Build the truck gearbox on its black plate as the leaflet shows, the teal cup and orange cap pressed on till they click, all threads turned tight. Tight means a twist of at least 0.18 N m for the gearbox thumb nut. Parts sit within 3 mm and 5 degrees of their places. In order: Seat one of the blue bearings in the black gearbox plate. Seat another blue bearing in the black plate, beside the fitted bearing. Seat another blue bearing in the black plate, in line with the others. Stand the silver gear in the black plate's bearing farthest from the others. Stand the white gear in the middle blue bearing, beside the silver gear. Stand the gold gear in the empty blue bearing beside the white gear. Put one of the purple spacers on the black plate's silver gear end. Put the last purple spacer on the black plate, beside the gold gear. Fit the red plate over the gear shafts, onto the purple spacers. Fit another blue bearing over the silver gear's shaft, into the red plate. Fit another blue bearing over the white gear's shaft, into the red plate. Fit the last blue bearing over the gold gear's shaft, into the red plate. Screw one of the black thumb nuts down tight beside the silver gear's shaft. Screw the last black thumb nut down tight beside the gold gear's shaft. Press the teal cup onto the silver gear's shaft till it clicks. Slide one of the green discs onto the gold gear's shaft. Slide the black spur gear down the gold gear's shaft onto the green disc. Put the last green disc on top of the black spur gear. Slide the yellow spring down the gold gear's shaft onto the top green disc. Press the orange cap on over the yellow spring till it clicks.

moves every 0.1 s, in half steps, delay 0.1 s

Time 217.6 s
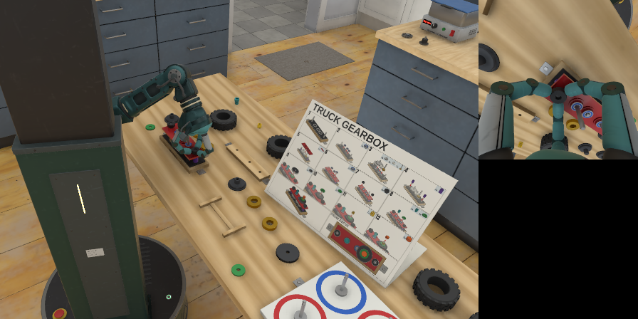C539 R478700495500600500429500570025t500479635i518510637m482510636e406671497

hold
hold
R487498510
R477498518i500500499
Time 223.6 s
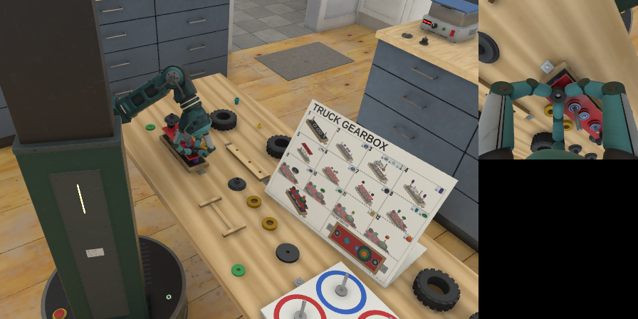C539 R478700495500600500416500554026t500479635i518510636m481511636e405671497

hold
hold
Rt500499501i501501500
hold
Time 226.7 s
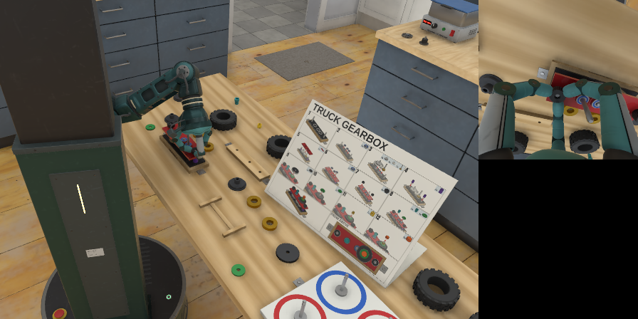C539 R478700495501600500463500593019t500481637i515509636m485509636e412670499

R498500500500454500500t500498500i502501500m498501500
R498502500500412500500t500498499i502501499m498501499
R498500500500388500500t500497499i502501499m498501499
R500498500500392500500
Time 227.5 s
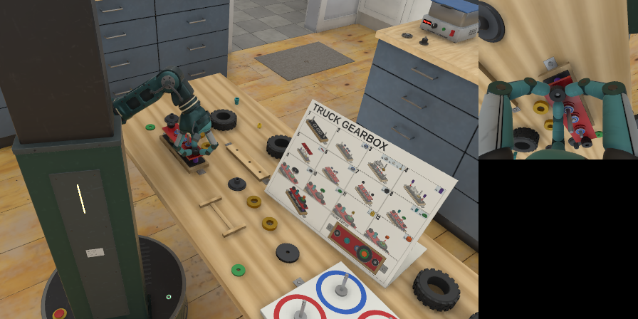C539 R477700495500600500407500536028t500476636i518511636m481511636e402671496

Rt500503500i498499500m502499500
Rt500505500i496498500m504498500
Rt500505500
Rt500499500i499499501m504498500
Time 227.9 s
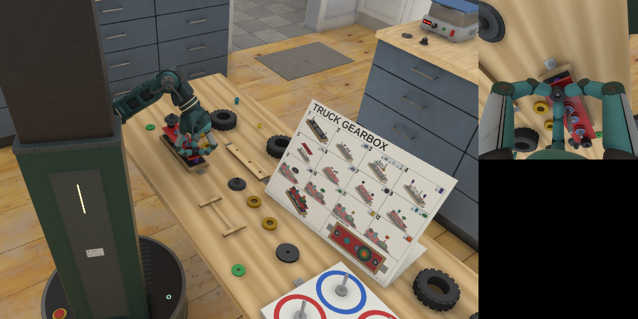C539 R478700495500600500407500536023t500480637i517510636m483510636e402671496

Rt500500499m501500500
Rt500508495i489494493m510494493
Rt500517489i480488483m519489484
hold
R500500500500506500500
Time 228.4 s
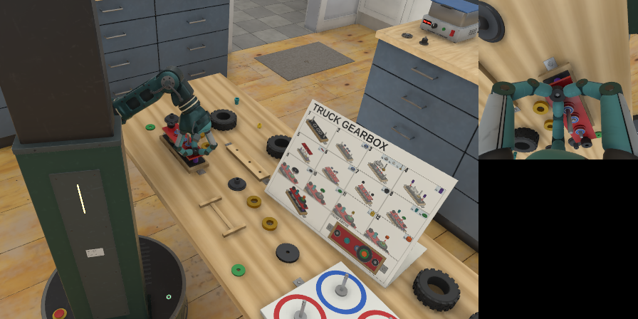C539 R477700496500600500407500536020t500480636i516509636m485508635e402671496

R500500500500546500500
R500500500500588500500t500516489i480488483m519489484
R500500500500612500500t500518487i478487480m521488481
R500500500500610500500t500520485i477486478m523486478
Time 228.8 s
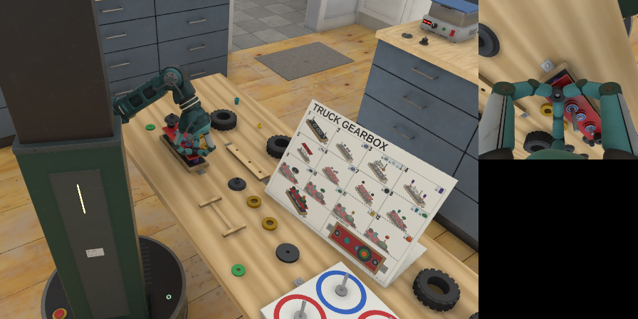C539 R477700496500600500428500569019t500481636i515508636m485509636e407671498

R500500500500574500500t500521484i476486476m524486476
R500498500498534500500
Rt500521484i477486477m525485476
R500500498500504500500
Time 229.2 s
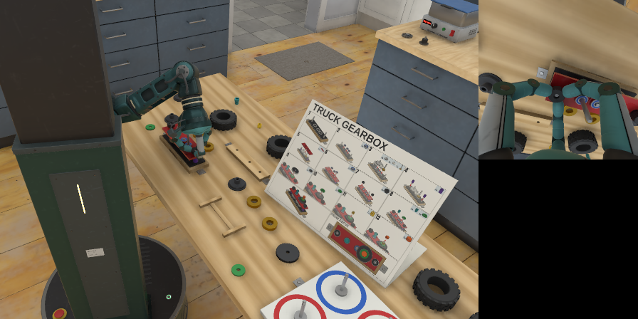C539 R477700496500600500462500593019t500480637i514508635m485509636e412670499

hold
hold
Rt500517488i481489484m520488483
R500502498t500506496i493496495m508495495
Rt500499500i500500501m500500501
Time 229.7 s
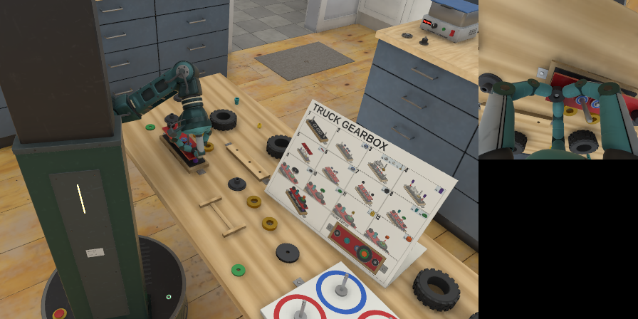C539 R477700496500600500462500592019t500480637i514508635m485509636e412670499

R500500498t500499500i501501500m499501500
Rt500498500i502501500m498501500
R500496500t500497500i502501500
R500486500t500495500i505503500m496502500
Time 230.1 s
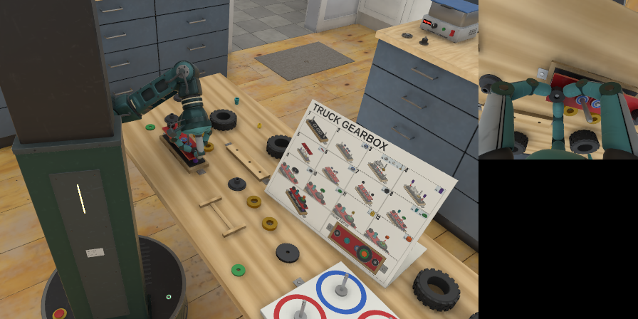C539 R477700495500600500463500593024t500478637i516509636m483510636e412670499

R500472502500498500500t500497500m496503500
R504456510500490500500t500499500
R507446519500480500500t500501500m499501500
R508450525500470500500
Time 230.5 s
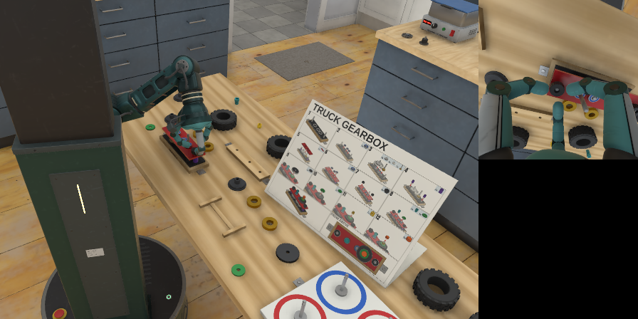C539 R478693497500600500459500591032t500475637i520512636m479512636e416669500

R509460529500464500500
R513470540500462500500
R517478552500462500500
R525490575500468500500
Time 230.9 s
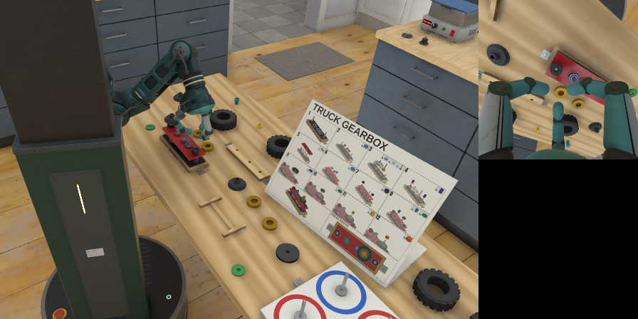C539 R480685504501600500438501578032t500476637i521512636m479512636e419668503

R532498594502476500500
R535502604502476502500
R535504602502472500500
R532508598500466500500
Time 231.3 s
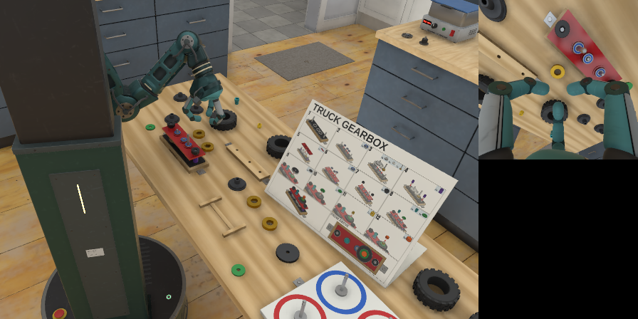C539 R487685523500600500424500565032t500476637i521512636m479512636e426665511

R530510594500462500500
R530510596502460500500
R532512598502460500500
R535516602502462500500
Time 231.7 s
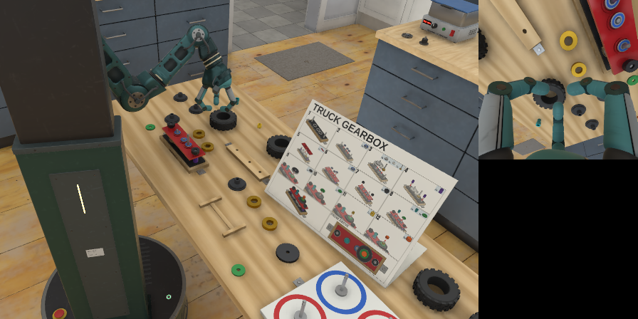C539 R492687540500600499411500545032t500476637i521512636m479512636e429662517

R536520606502462498500
R536522606502462498500
R536524606502464500500
R536526608502464500500
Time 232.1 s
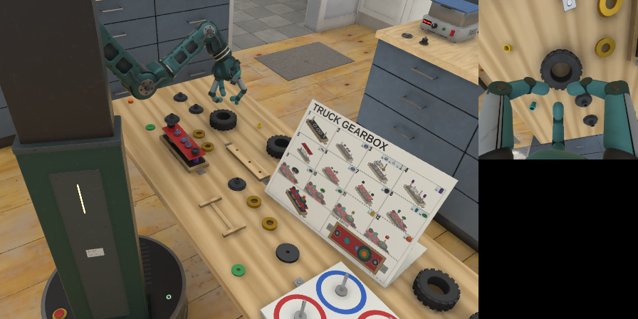C539 R500691564500600499401500516032t500476637i521512636m479512636e436654529

R536528606502466500500
R532526598502470498500
R530524584504474497500
R522518559504482497500
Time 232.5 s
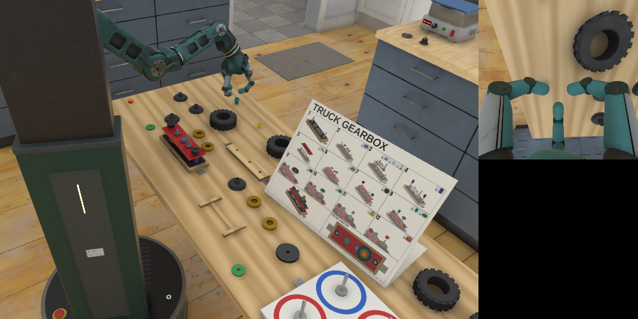C539 R507697585499600499400499493032t500476637i521512636m479512636e443643540

R514510536502488500500
R507504517
hold
hold
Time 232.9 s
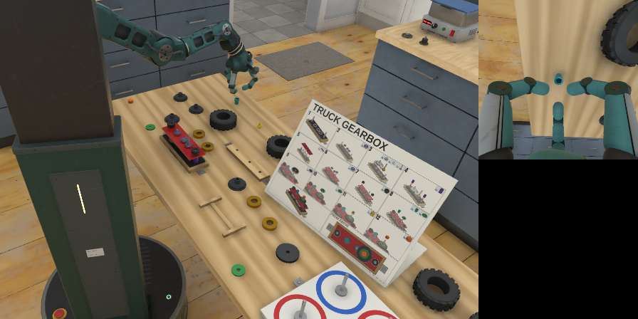C539 R510699592499600500401499485032t500476637i521512636m479512636e445638544

hold
hold
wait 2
R502500500
hold
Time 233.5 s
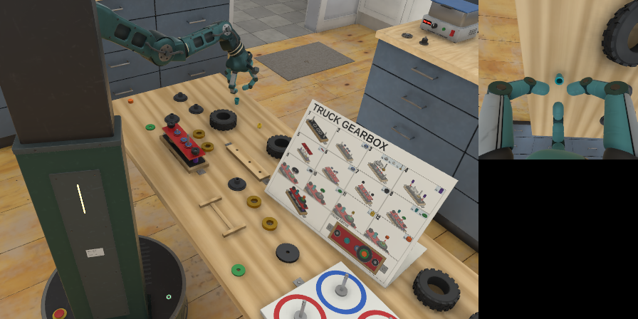C539 R510699592500600500401500485032t500476637i521512636m479512636e445638543

hold
hold
R498512498
R497528496
R497544496
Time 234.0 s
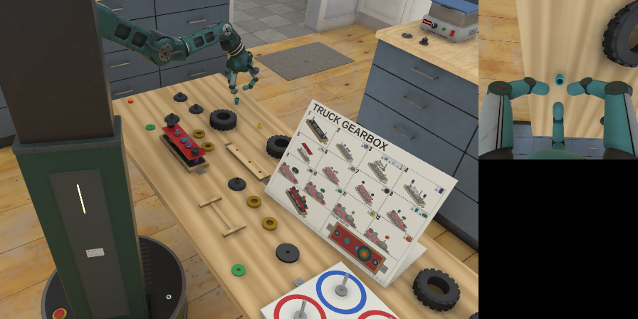C539 R510700592500600500401500486032t500476637i521512636m479512636e445639543

R497548496
R500538498
R500522500
R500508500
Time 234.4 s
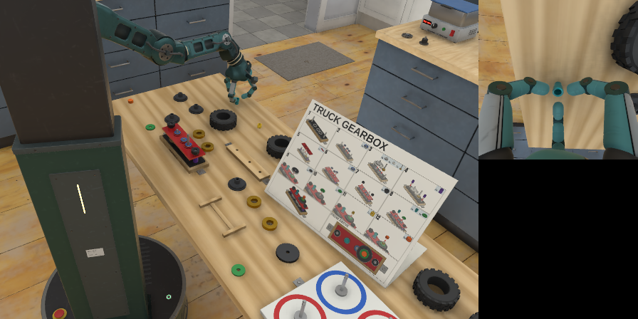C539 R509708591499600500401499486032t500476637i521512636m479512636e446638544

hold
R500500500
hold
hold
Rt500503500i498499500m502499500
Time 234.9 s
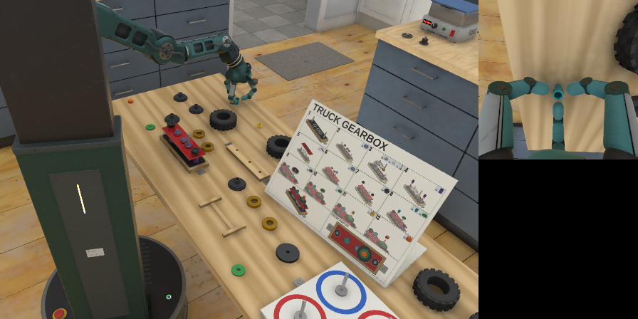C539 R509709591500600500401500486032t500476637i521512636m479512636e446637544

Rt500506500i496498500m504498500
Rm504498500
Rt500504500i496498500m504498500
Rt500503500i496498500m504498500
Rt500504500i496498500m504498500
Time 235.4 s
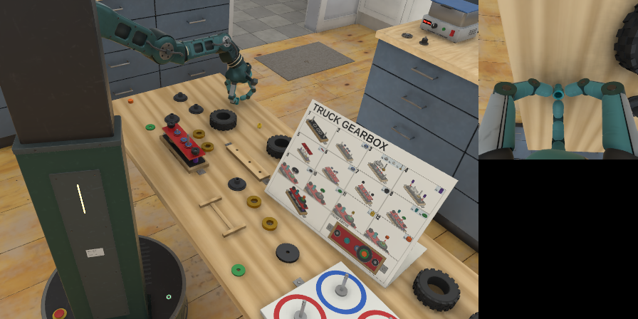C539 R509709591500600500401500486022t500481637i517510636m483510636e446637544

Rt500504500i496498500m504497500
Rt500504500i496498500m504497500
Rt500502498i497498498m503498498
Rt500507494i489494492m511494491
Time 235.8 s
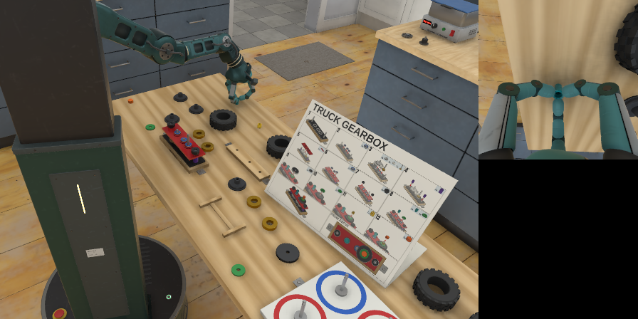C539 R510709592500600500401500486014t500485637i513508637m487508637e446637544

Rt500512490i484491486m517490485
Rt500510492i486492488m514492488
R500498500m515491487
R498488498t500511492i485491488
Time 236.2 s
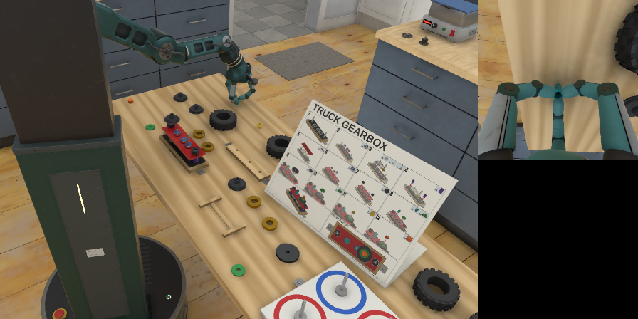C539 R510709592500600500401500486013t500486636i513508636m487508636e446637544

R495476495i484491487m516491487
R485468480500502498500t500512491i484491486m517490485
R475464462
R460458440500504500500t500513490i483490485m518490484
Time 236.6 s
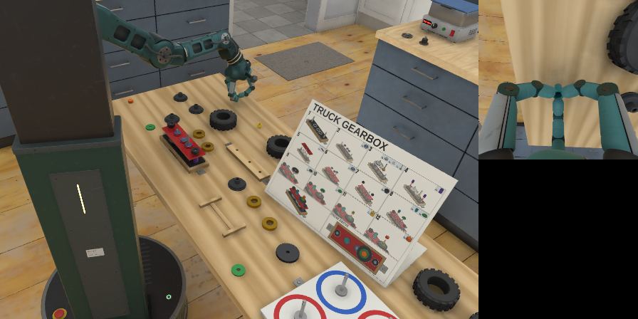C539 R508705590500600500401500486013t500486636i513508636m487508636e444642541

R449452425500506502500
R444452416500508502500i481489484m519489483
R441456412498510502500
R439464411498510500500
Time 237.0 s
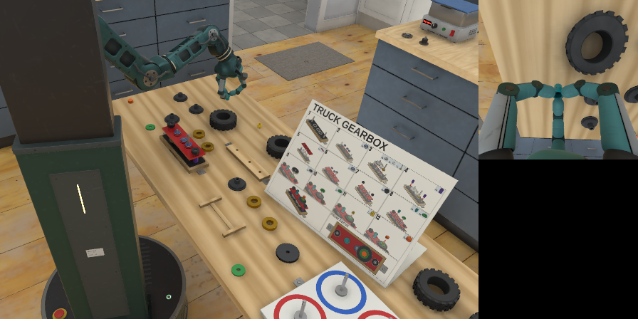C539 R497695574501600501400501491013t500486636i513508636m487508636e432658527

R438470407498510500500
R438478405498512502500
R438480405498514502500
R438486405498514502500
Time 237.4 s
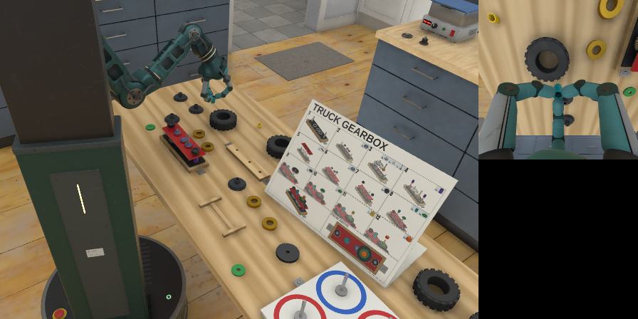C539 R484689555501600501400501498013t500486636i513507636m487508636e421665516

R438490405498516502500
R436492405498518502500
R436494405498520500500
R441498411498520500500
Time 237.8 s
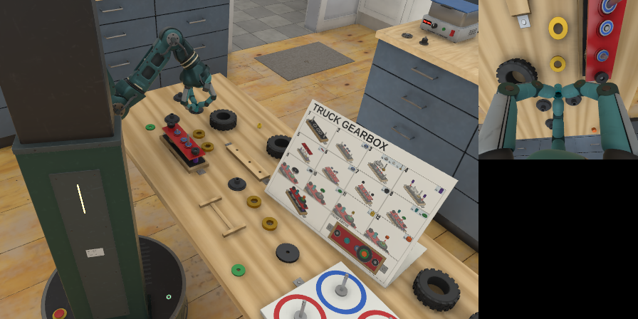C539 R471687536500600501400500510013t500486636i513507636m487508636e410670505

R448500421498520500500
R465500445498514502500
R479500469498508502500
R491500485498504500500
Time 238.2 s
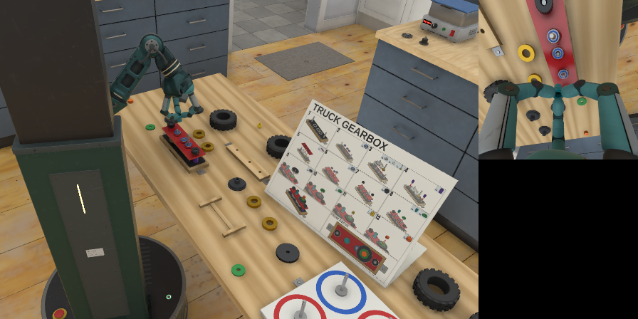C539 R462686522501600501402501521013t500486636i513507636m487508636e402671499

R497500494
R500500498500502500500
Rt500514490i481489483m519489482
hold
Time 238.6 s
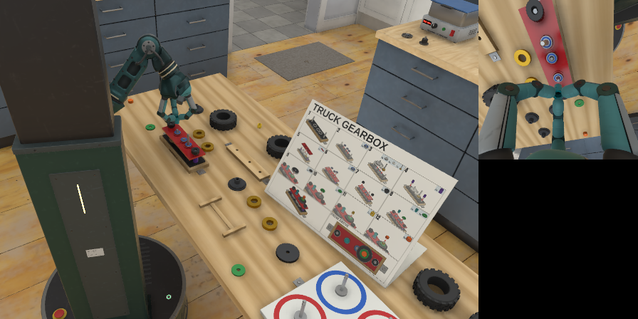C539 R461686520501600500403500523013t500486636i513507636m487508636e400671498

hold
R500508500
R500516500
R500520500
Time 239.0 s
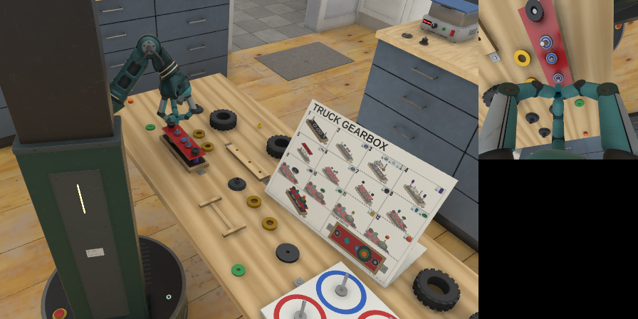C539 R461688520500600500403500523013t500486636i513507636m487508636e400671497

R500518500
R500516500
R500514500
R500510500
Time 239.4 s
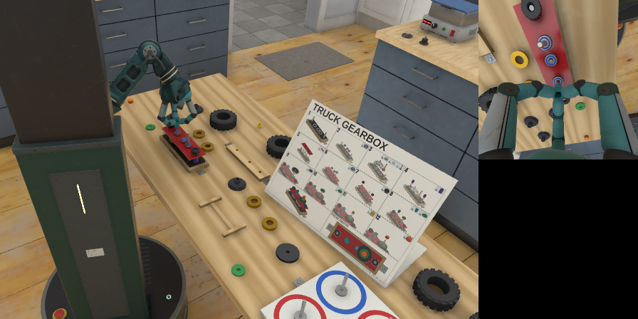C539 R461691520500600500403500523013t500486636i513507636m487508636e398671496

R500508500
R500508500
R500508500
R500508500
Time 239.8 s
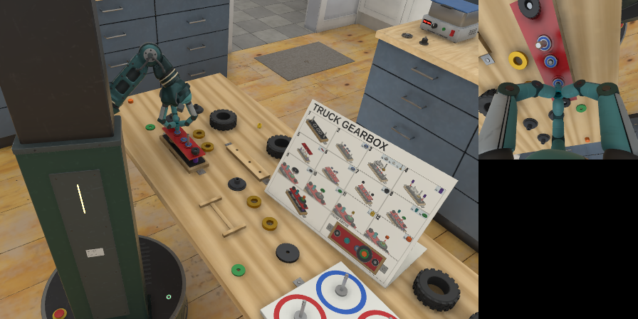C539 R461693520500600500403500523013t500486636i513507636m487508636e397671496

R500506500
R500504500
hold
hold
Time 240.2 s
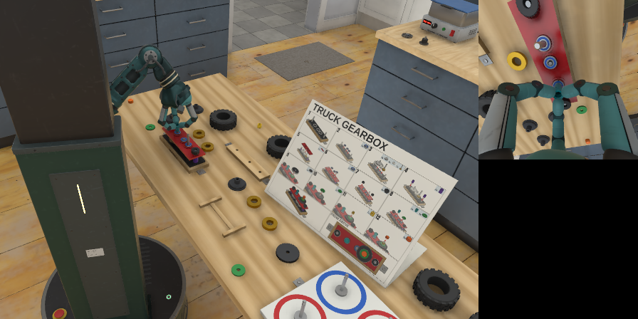C539 R461694520500600500403500523013t500486636i513507636m487508636e396671495

hold
R500502500t500516488i478487479m522487479
R500506500i478487478m522487478
R500510500t500516487
R500512500
